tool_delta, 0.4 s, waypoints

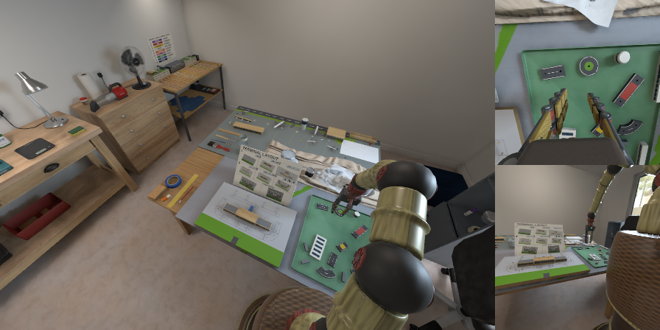R 531 935 499, -1 100 0, 90 1 -44, 44. Base. Camera 1052, 0 73 68, 100 0 0

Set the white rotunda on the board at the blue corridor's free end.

R575615514499501500500 B500500500
